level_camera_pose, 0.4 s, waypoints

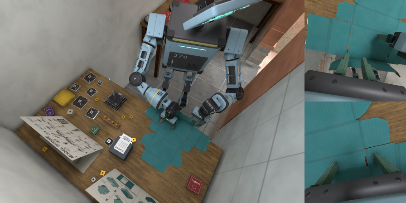R 163 1100 443, -10 98 -14, -83 0 56, 98. L 347 1003 428, -23 97 -10, -81 -13 56, 33. Base. Camera 1116, 5 86 50, 100 -6 0
R541775361490598486417500556098 L587751357477597490419487556033 B500500500

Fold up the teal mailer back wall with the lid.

R541778361488599487417497556099 L587751356477597490419487556033
